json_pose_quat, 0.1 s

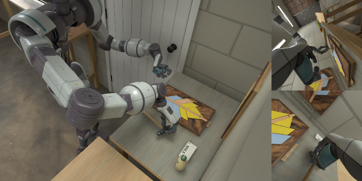R 702 -91 915, -6 -18 -98, 97 -23 -1, 13, tips 33 38 153, 32 74 155, 8 70 153. L 583 258 996, 94 -32 -13, 30 94 -15, 6, tips 24 -39 133, 26 -77 135, 9 -54 92. Base. Camera 787 -750 1897, -27 63 -73, 90 43 3
{"right": {"position": [0.702, -0.091, 0.915], "rotation": [0.054, 0.781, 0.616, -0.081], "gripper": 0.013, "thumb": [0.033, 0.038, 0.153], "index": [0.032, 0.074, 0.155], "middle": [0.008, 0.070, 0.153]}, "left": {"position": [0.583, 0.258, 0.996], "rotation": [0.642, 0.065, 0.748, -0.155], "gripper": 0.006, "thumb": [0.024, -0.039, 0.133], "index": [0.026, -0.077, 0.135], "middle": [0.009, -0.054, 0.092]}, "base": [0.000, 0.000, 0.000]}

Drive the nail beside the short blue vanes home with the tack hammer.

{"right": {"position": [0.702, -0.090, 0.896], "rotation": [0.053, 0.781, 0.617, -0.080], "gripper": 0.000, "thumb": [0.031, 0.070, 0.141], "index": [0.031, 0.058, 0.149], "middle": [0.008, 0.061, 0.149]}, "left": {"rotation": [0.643, 0.065, 0.747, -0.155], "thumb": [0.025, -0.039, 0.133], "middle": [0.009, -0.054, 0.093]}}
